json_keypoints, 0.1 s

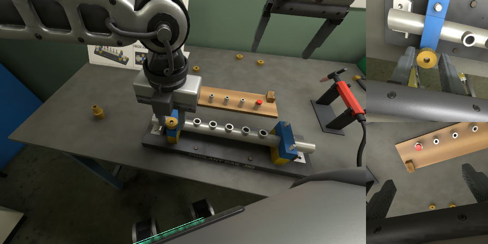R 362 -331 217, 8 -6 -99, 56 83 0, 99. L 316 -59 109, 0 0 -100, -52 -86 0, 36. Base. Head -17 54. Camera 110 -22 389, 57 -18 -80, -30 -95 0
{"right": {"points": [352.0, -324.1, 336.4, 328.7, -380.1, 217.0, 395.4, -281.8, 217.0]}, "left": {"points": [315.7, -58.9, 228.6, 301.2, -83.1, 108.6, 330.3, -34.8, 108.6]}, "base": [0.0, 0.0, 0.000], "head": [-0.303, 0.934]}

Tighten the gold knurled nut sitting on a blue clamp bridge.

{"right": {"points": [352.0, -324.1, 336.2, 328.7, -380.0, 216.8, 395.4, -281.7, 216.8]}, "left": {"points": [315.7, -58.9, 228.6, 313.7, -87.1, 108.6, 317.8, -30.9, 108.6]}, "head": [-0.305, 0.933]}
